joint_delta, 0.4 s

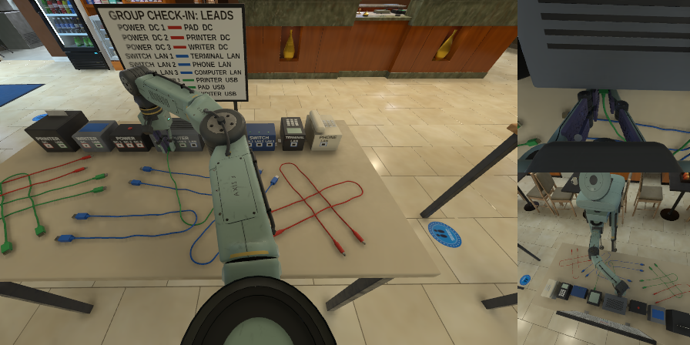R joints -6 102 -94 50 101 -94 54, 808 349 848, 3 0 -100, 3 -100 0, 15. Torso joints 563. Base. Head 0 46. Camera 237 0 1294, 70 0 -72, 0 -100 0

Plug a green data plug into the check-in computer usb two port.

R500500500498500500503516 E501500
